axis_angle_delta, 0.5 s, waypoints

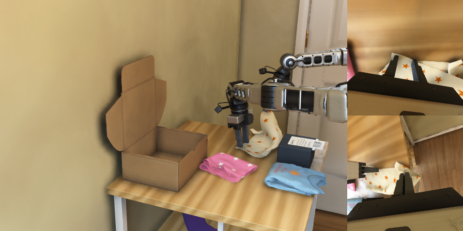R 554 -202 100, 23 28 -93, 30 -93 -21, 2. L 541 -19 16, -15 -6 -99, 6 -100 5, 36. Base. Camera -257 1237 652, 64 -69 -34, -74 -68 0

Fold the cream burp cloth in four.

right position: 0.0 0.0 0.0; rotation: -0.24 -0.51 -0.83 0.1; gripper: 0.0
left position: 0.1 0.0 0.3; rotation: 0.38 -0.92 0.08 7.5; gripper: 3.6
base: 0.0 0.0 0.0
